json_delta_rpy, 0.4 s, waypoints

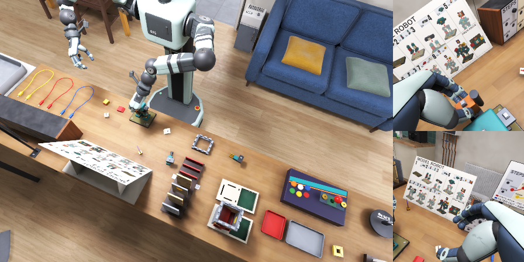R 451 -218 319, -1 58 -82, 100 0 -1, 45, tips 13 10 104, 20 68 105, 5 68 105, -8 34 55. L 502 36 182, -12 -31 -94, -99 0 12, 14, tips 12 -25 104, 19 -51 105, 4 -52 105, -8 -36 47. Base. Camera 964 521 1154, -43 -13 -89, -40 91 6

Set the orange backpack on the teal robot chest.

{"right": {"position": {"x": -0.1, "y": 0.0, "z": 0.1}, "thumb": {"thumb_x": 0.1, "thumb_y": 0.4, "thumb_z": -0.1}, "middle": {"middle_x": 0.0, "middle_y": -0.2, "middle_z": -0.1}, "ring": {"ring_x": 0.0, "ring_y": 0.0, "ring_z": 0.1}}, "left": {"position": {"x": -4.8, "y": -0.2, "z": -6.0}, "rotation": {"roll": -0.5, "pitch": -1.1, "yaw": 0.0}, "grip": 0.00, "thumb": {"thumb_x": 2.1, "thumb_y": -24.5, "thumb_z": -9.3}, "index": {"index_x": -1.7, "index_y": 12.5, "index_z": -4.8}, "middle": {"middle_x": -0.2, "middle_y": 12.5, "middle_z": -5.8}, "ring": {"ring_x": 0.0, "ring_y": 0.0, "ring_z": -0.1}}, "base": {"forward": 0.2, "left": -0.1, "turn_left": 0.0}}
